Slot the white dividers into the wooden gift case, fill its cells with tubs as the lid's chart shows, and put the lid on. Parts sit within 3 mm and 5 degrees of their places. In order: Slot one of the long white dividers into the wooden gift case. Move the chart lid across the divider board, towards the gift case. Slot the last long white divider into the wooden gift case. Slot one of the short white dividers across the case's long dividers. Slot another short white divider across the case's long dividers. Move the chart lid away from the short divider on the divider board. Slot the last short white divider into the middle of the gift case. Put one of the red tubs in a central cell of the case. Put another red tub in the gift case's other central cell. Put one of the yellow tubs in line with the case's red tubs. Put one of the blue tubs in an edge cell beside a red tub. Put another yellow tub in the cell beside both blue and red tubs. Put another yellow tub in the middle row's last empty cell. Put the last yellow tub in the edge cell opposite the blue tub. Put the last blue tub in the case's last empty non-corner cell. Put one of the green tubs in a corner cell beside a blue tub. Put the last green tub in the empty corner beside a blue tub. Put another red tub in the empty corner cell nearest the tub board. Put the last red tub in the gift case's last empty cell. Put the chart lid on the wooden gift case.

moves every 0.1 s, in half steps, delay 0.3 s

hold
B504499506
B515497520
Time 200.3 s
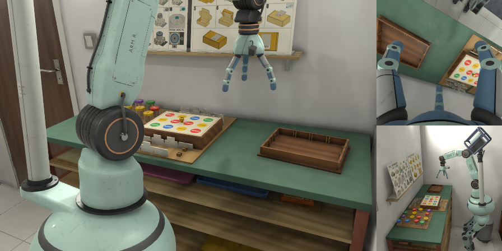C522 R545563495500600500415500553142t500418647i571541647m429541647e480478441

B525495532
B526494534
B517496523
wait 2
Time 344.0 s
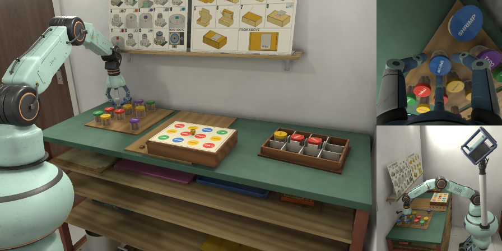C522 R407619633502600507594500466055t500464646i531518647m469518647e391522550

Rt500504500i495497500m505497500
Rt500504500i499500500m501500500
Rt500501500i498499499m503499499
Rt500505498i491495496m509495496
Rt500510496i483491493m516490493
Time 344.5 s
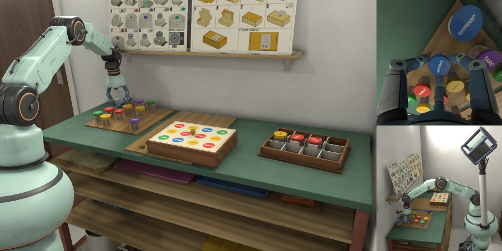C522 R407619633502600507594500466042t500470647i525514647m475514647e391522550

Rt500514495i480489491m520489491
hold
hold
R500474500
R502448499
R514424489
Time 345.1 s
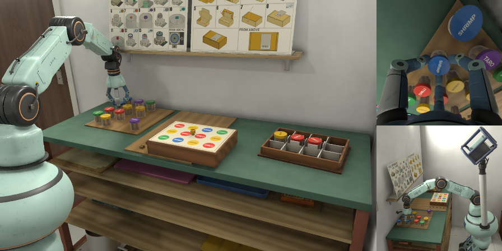C522 R407619633502600507594500466039t500472646i524513646m476513646e391522550

R533420478
R559442461500498500500
R579470449
R590486443498498501500
R591490442497498500500
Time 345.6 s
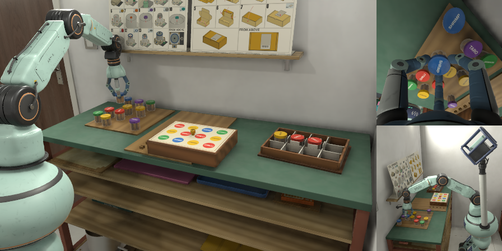C522 R412603630502600507594500466039t500472646i524513646m476513646e393513544

R593492441499496498500
R589492441
R589494441500498500500
R590494443500498500500
R591496442500496500500
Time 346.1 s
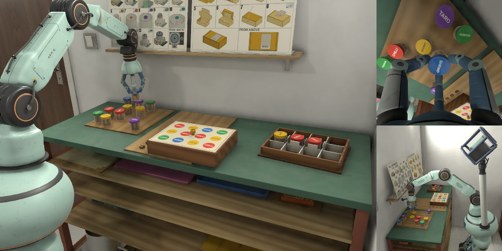C522 R437599614502600507595500469039t500472646i524513646m476513646e403506535

R590500440
R589502441499498498500
R591502442499498498500
R590504443500496500500
R591506442
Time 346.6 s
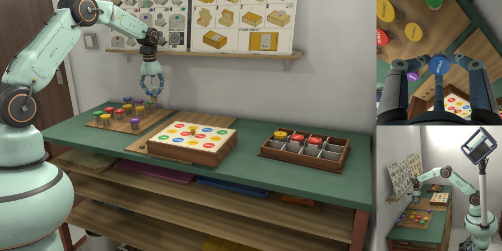C522 R459598600502600507596501471039t500472646i524513646m476513646e411505529

R593508441499498498500i482490492m519491492
R591508442499498498500
R590508443500498500500
R585508444500498500500
R574508452
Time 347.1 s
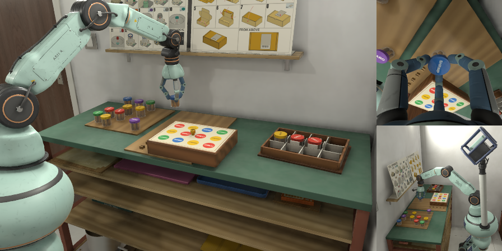C522 R484600584502600507596500473039t500472646i524513646m476513646e423509523

R560506460499498498500
R541504475
R524502485
R510502493
R503502498
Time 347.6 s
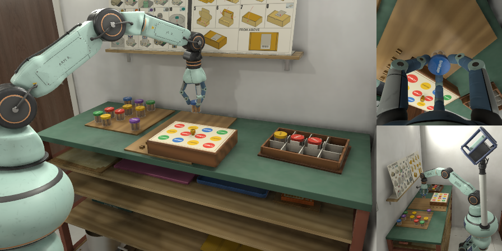C522 R505602571501600507597500475039t500472646i524513646m476513646e435517518

hold
hold
hold
hold
B500498500
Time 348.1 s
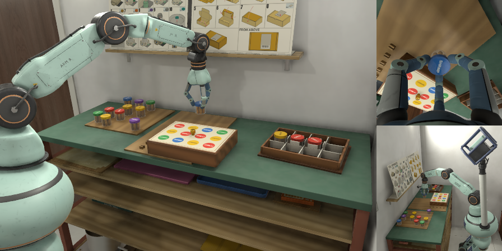C522 R509602568502600507597500475039t500472646i524513646m476513646e437519517

B500495500
B500491500
B500488500
B500486500
B500483500
B500480500
B500478500
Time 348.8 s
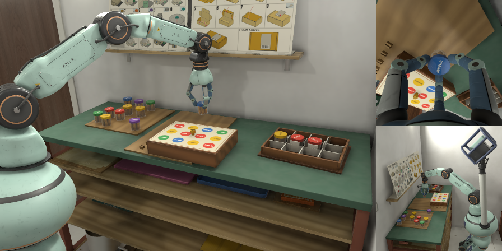C522 R512602567502600507597500475039t500472646i524513646m476513646e441519515

B500476500
B500474500
B500471500
B500469500
B500468500
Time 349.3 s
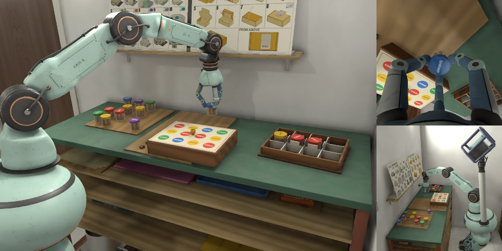C522 R521602562502600507597500475039t500472646i524513646m476513646e450519511

B500466500
B500465500
Rt500514494i481491492m518491492 B500464500
B500462500
B499461500
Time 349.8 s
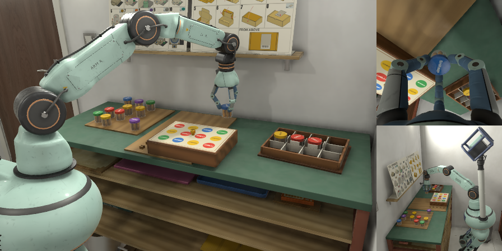C522 R537602554502600507597500475039t500472646i524513646m476513646e465519503

B499460500
B500461500
B500460500
B500461500
B500461500
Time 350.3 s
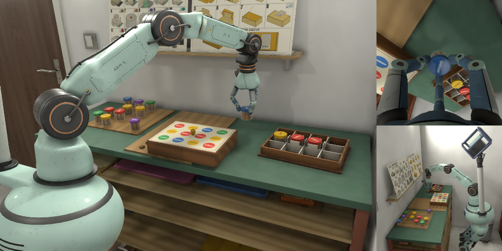C522 R555602545502600507597500475039t500472646i524514646m476514646e483519494

B500461500
B500461500
B500463500
B500464500
R498500501500498500500 B500465500
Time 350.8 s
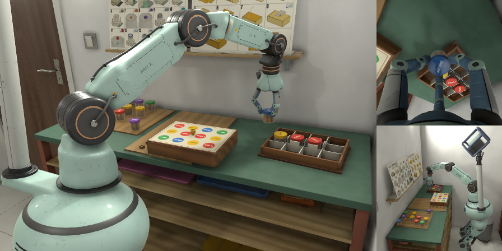C522 R576602534502600507597500475039t500472646i524514646m476514646e507519482

B500466500
B500468501
B500470501
B500472500
Rt500513495i482490492m519492492 B500474499
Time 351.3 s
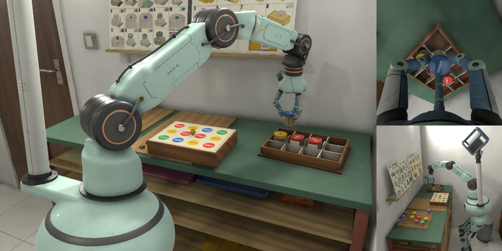C522 R592602527502600507597500476039t500472646i524514646m476514646e520519475

B500477500
B500480500
B500482500
B500484500
B500487500
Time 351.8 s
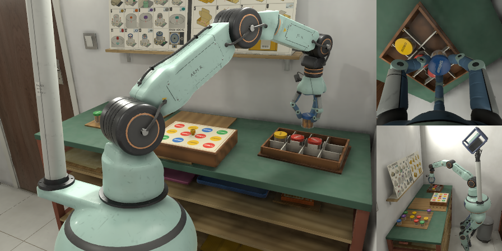C522 R605603520502600507597500476039t500472646i524514646m476514646e534519469

B500490500
R498498501 B500493500
B500496500
hold
hold
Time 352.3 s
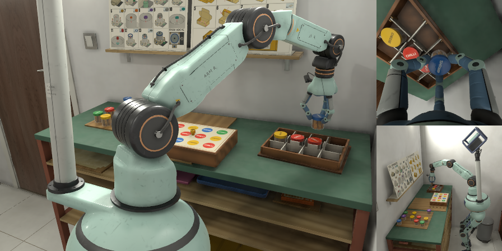C522 R613602516502600507597500476039t500472646i525514646m476514646e541519465

R498502501
R496510501
R494518502
R496516501
R497512500
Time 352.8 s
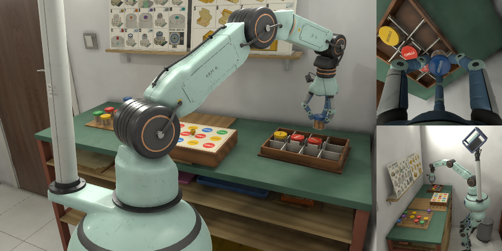C522 R613603516502600507597500476039t500472646i525514646m476514646e542519465

R500506500
hold
hold
Ri481491492m518490492
hold
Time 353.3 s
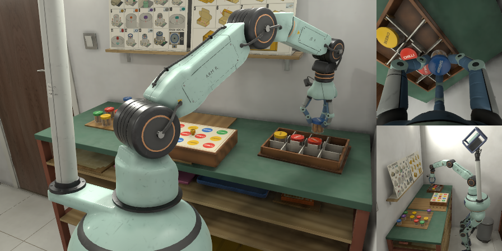C522 R612606516502600507597500476039t500472646i525514646m476514646e542520465

hold
R505520496
R508542494
R506552495
R502546499
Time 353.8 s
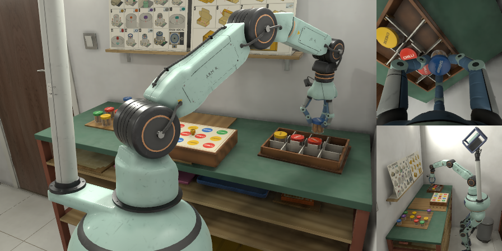C522 R612607516502600507597500476039t500472646i524514646m476514646e542520465

R500534500
R498522501t500510496i485493494m514493494
R500510500t500503499i495498499m505498499
Rt500499500i501500500m499500500
Rt500497500i503501500m498501500
